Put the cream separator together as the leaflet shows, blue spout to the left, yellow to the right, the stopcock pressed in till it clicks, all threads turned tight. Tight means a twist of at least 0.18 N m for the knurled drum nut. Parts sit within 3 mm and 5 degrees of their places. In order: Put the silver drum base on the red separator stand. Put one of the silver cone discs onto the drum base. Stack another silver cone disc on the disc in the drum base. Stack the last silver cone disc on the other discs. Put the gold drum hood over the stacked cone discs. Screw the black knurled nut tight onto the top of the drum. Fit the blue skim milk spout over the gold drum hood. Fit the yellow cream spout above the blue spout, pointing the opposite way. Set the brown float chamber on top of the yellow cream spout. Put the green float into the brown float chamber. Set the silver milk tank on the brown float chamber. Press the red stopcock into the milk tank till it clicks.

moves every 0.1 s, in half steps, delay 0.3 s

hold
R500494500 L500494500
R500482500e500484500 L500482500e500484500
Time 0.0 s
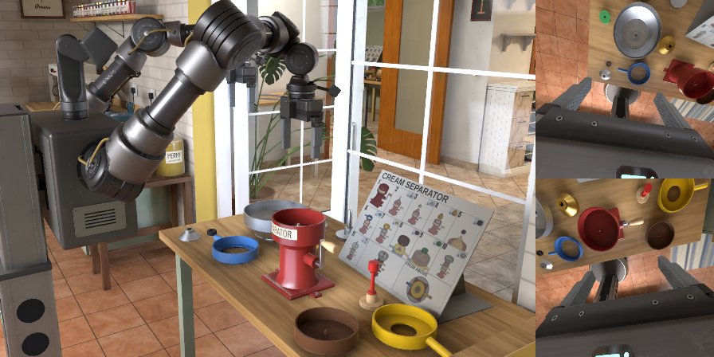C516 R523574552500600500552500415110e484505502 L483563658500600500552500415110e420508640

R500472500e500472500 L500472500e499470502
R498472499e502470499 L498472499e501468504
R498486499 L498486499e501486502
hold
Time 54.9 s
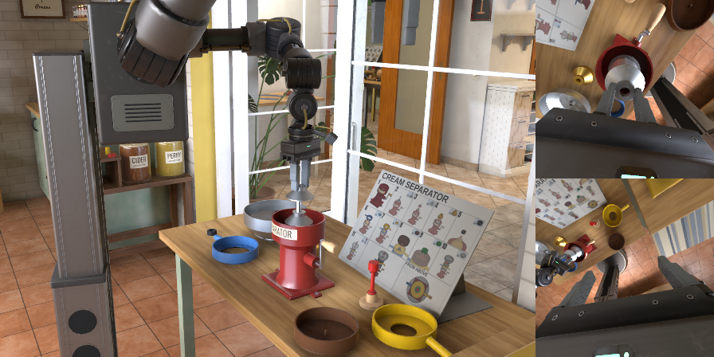C516 R559509490500600500524500403110e507441454 L525604576500600500432500426031e514509630

hold
L500508500
L498516502
L498520502
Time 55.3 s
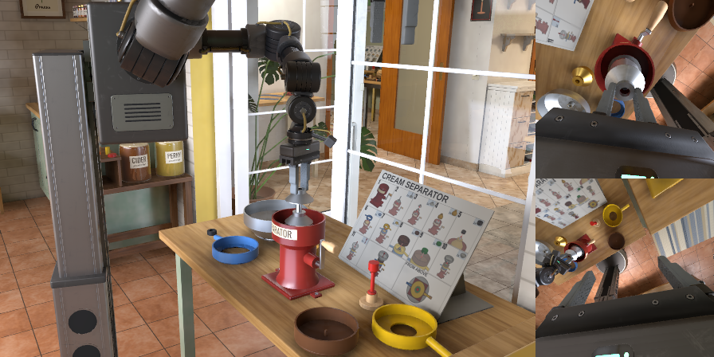C516 R558509490500600500524500403110e507441454 L524606576500600500432500426031e514511630

L500520502
L500528500
L498536500
L498540500e502524490
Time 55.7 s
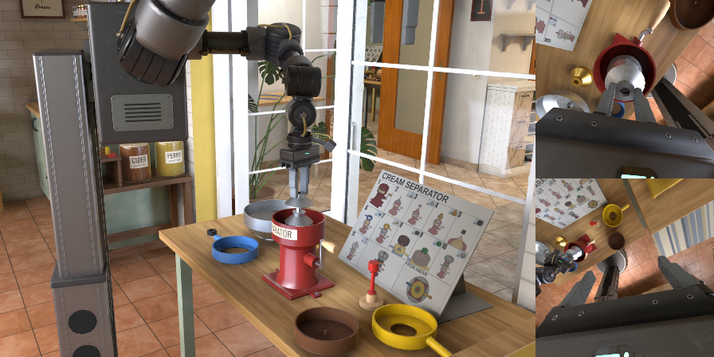C516 R558509491500600500524500403110e507441454 L524609576500600500432500426031e514513630

L500540500
L500532500
L500522500
hold
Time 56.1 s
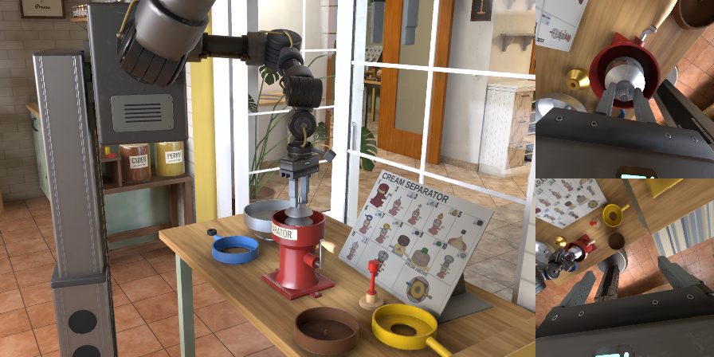C516 R558509490500600500524500403110e507441454 L524616576500600500432500427031e514517629

L500506500502502500500
hold
hold
hold
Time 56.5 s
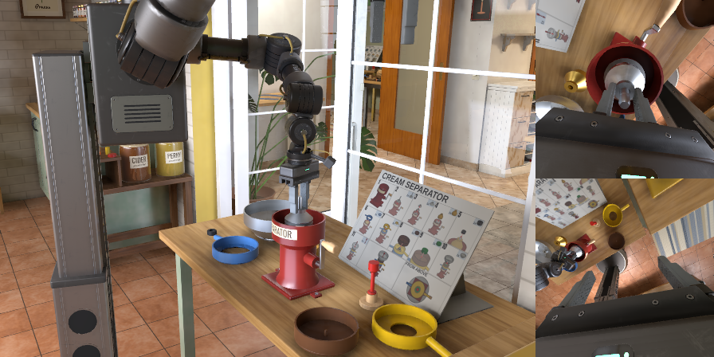C516 R558509491500600500524500403110e506441454 L524619576500600500432500426031e514520628

L500506502498500500525
hold
hold
hold
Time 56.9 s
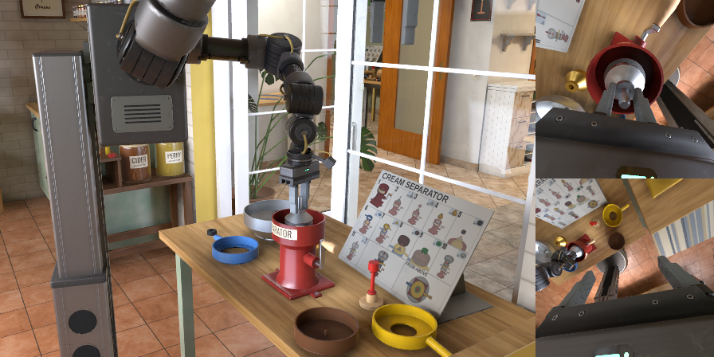C516 R558509490500600500524500403110e506441454 L524619576500600501432500427031e514520628

L498500500
hold
L498484500
L500456500
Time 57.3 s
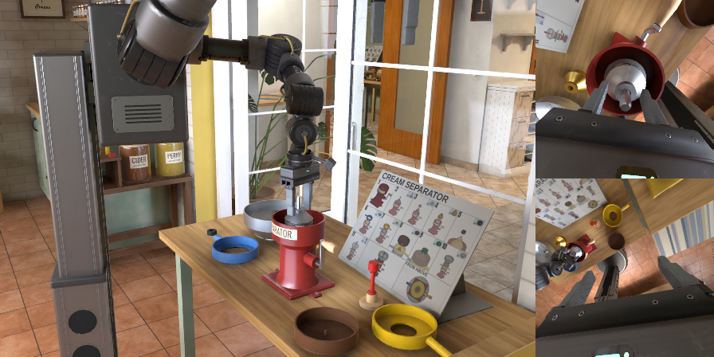C516 R558509491500600500524500403110e506441454 L524620576500600500432500427056e514521628

L504428514
L507414536
L512430568502500500512
L515466596e477464581
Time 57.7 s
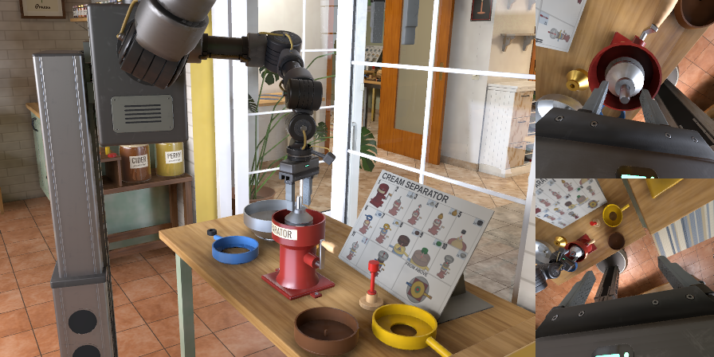C516 R558509491500600500524500403110e506441454 L524614576500600500432500427056e514518629

L518504613e471488589
L520532615e469508585
L520554609
L518568601
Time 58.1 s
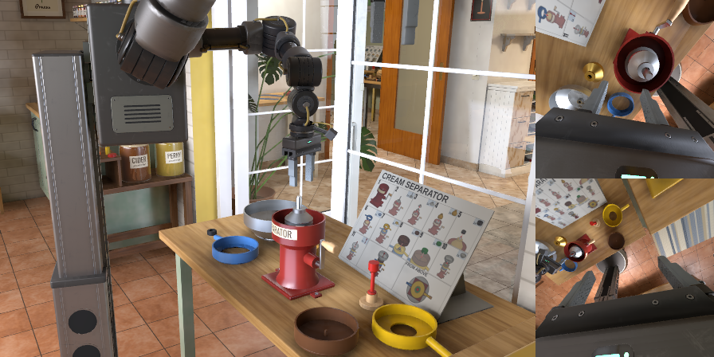C516 R558509490500600500524500403110e507441454 L527604594500600501432501427068e510508645

L515580592
L513588580
L510598568e483560521
L508604550e488566504
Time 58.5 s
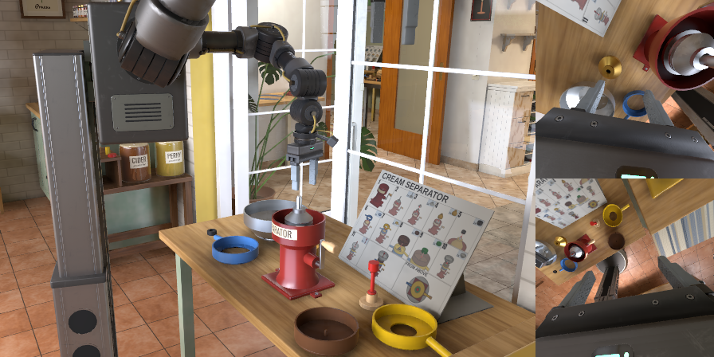C516 R558509491500600500524500403110e507441454 L531617614500600500432500427068e504515658

L505598532e494566492
L502578512e496556488
L502552502e500536488
L500528498
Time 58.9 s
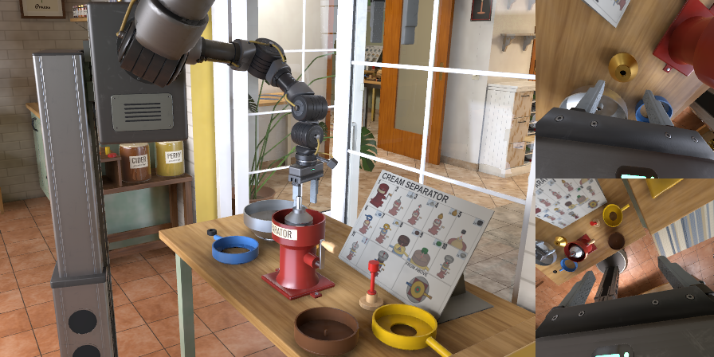C516 R558509491500600500524500403110e507440454 L533637626499600501432500427068e501528660

L500512498
hold
hold
hold
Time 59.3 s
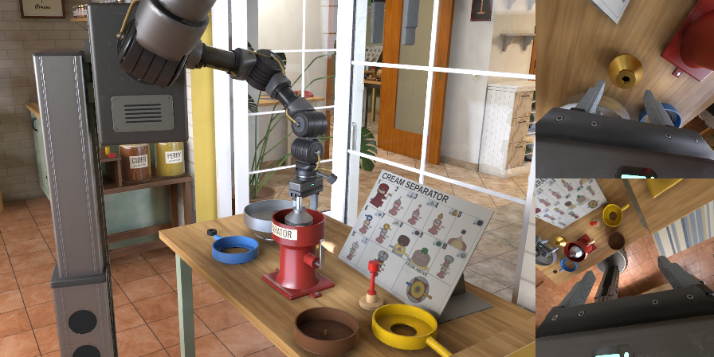C516 R558509490500600500524500403110e507441454 L533644626500600501432500427068e501533658

hold
L500522498
L500544496498498500500
L498556498
L500548500
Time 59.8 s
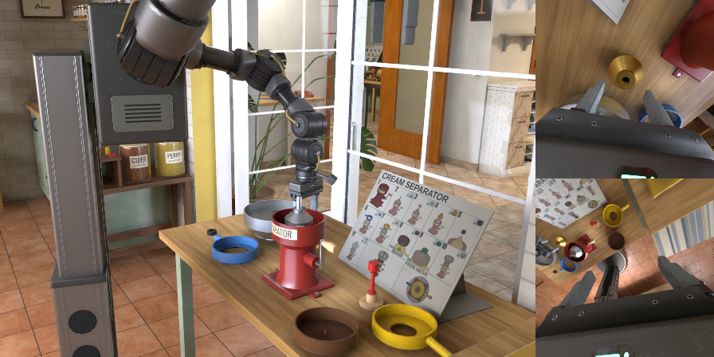C516 R558509491500600500524500403110e507441454 L533644626500600501432500427068e501533658

L500536500e492536490
L500524500e492528494
L498514500e494518498
hold
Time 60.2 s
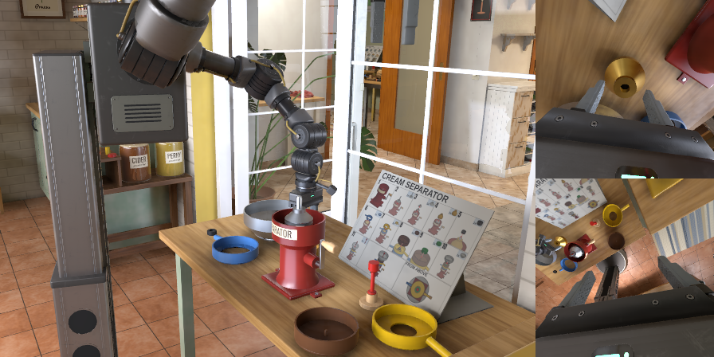C516 R558509491500600500524500403110e507441454 L533655625500600500432500426068e500542655

hold
hold
hold
L500498500500500500460
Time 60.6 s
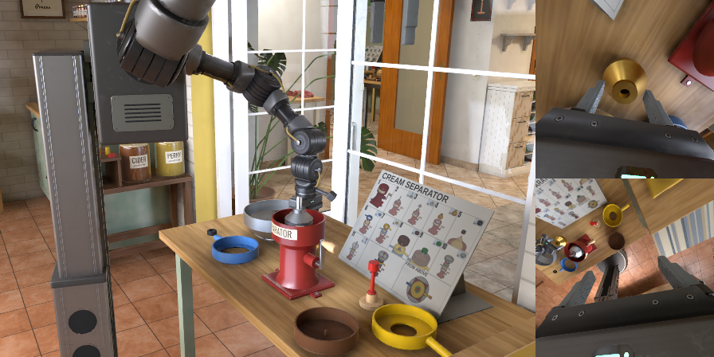C516 R558509491500600500524500403110e507441454 L533657625500600500432500426068e499545655

L500498500500500500460
L500500500500500500460
L500500500500500500460
L500500500500500500460
L500500500500500500461
hold
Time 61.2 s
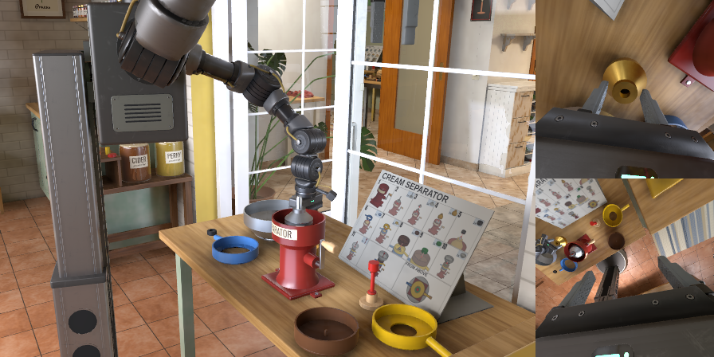C516 R558509490500600500524500403110e507441454 L533657625500600500432500426050e499545655

hold
L500486500
L500460500
L500426498
L498402496
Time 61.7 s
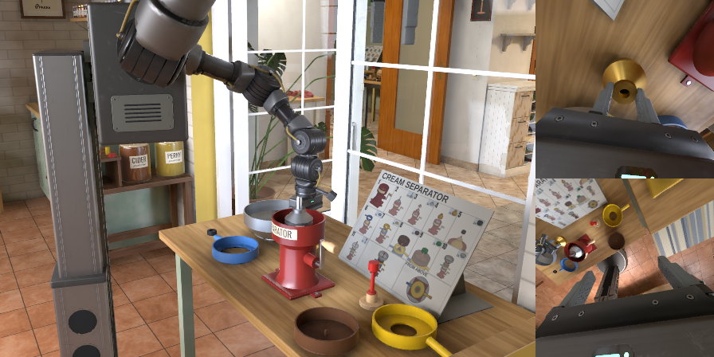C516 R558509491500600500524500403110e507441454 L533657625500600500432500426038e499544655

L498386490
L495384480e509420518
L495386470e512422506
L493388460e512426500
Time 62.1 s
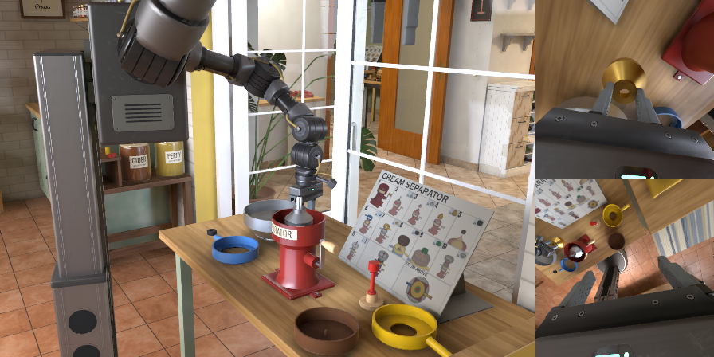C516 R558509491500600500524500403110e507441454 L533642625500600500432500426038e500533661

L492394452e516432487
L490398444
L490402436
L486408428e522428455
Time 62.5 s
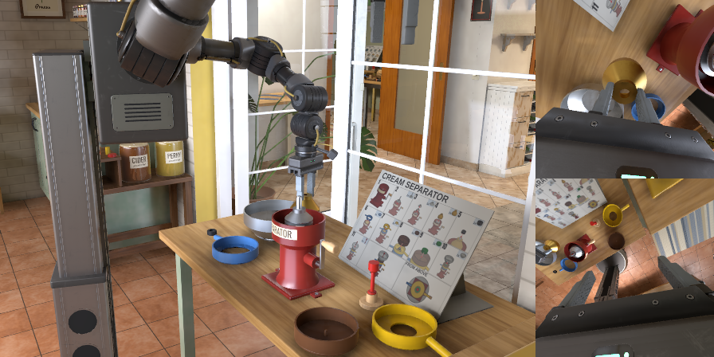C516 R558509491500600500524500403110e507441454 L532622620500600500432500426038e501521662

L485414422500502500500e524418441
L485420414
L483434407e522440429
L483450399e523444413
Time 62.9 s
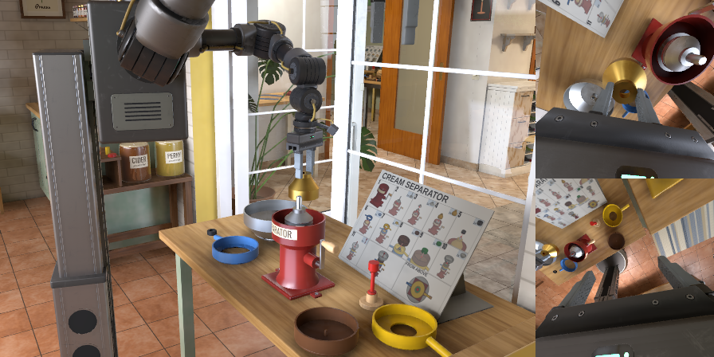C516 R558509491500600500524500403110e507441454 L529600606500600500432500426038e506503653

L483480403e525472407
L485518416e523510423
L490554440e520542445
L495580470
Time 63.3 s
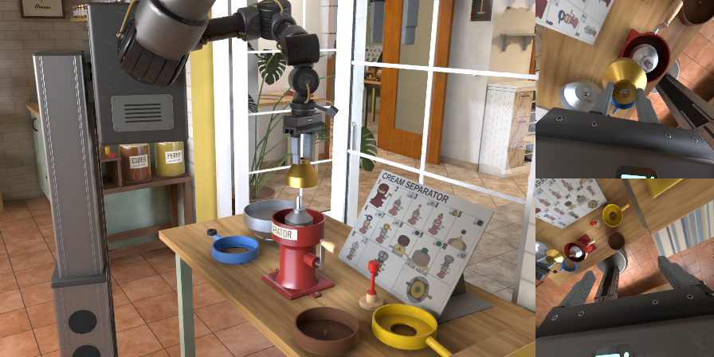C516 R558509491500600500524500403110e507441454 L527589589500600500432500427038e509494642

L498578492
L500558502
L498532502e502534500
L498512500e500524502
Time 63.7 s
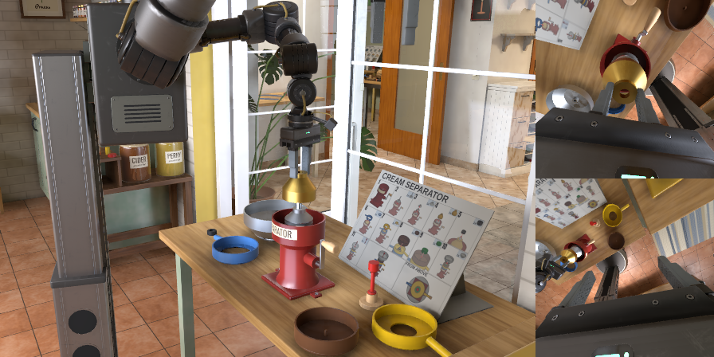C516 R558509490500600500524500403110e507441454 L524597576500600500432500427038e514500630

L498502498e500508502
hold
hold
L500506500
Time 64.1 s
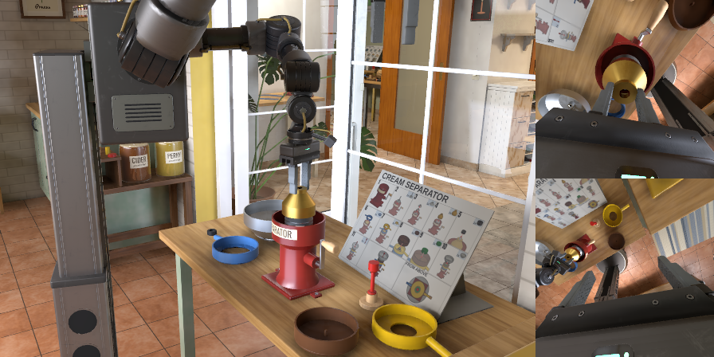C516 R558509491500600500524500403110e507441454 L524606576500600500432500427038e514508629

L500514500
L498520500
L500522500
L500528500
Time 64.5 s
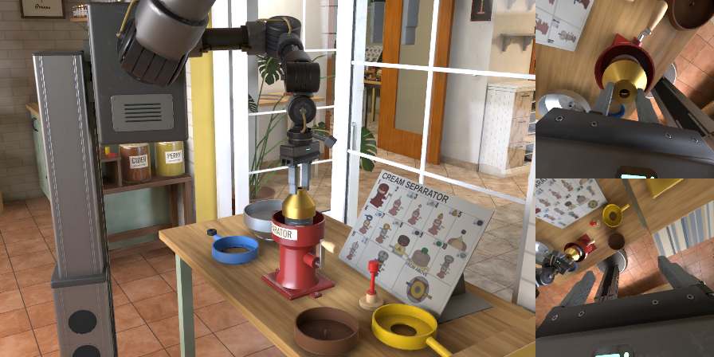C516 R558509490500600500524500403110e507441454 L524606576500600500432500427038e514508629

L500534500
L498532500
L500522500
L498510500
